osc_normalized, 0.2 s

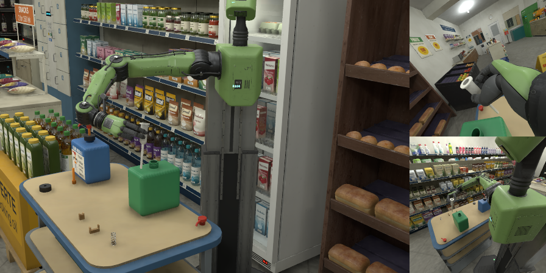R 405 -407 323, -13 88 -45, 96 22 16, 19, tips 15 30 124, 24 64 125, 6 64 124, -10 43 55. Base. Camera 1997 -370 801, -95 11 -29, 11 99 2

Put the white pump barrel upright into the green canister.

[-0.124, 0.104, 0.066, 0.074, 0.127, 0.165, 0.91, 0.000, 0.000, 0.000, 0.000, 0.000, 0.000, 0.000, 0.000, 0.000, 0.000, 0.000, 0.000, 0.000, 0.000, 0.000]
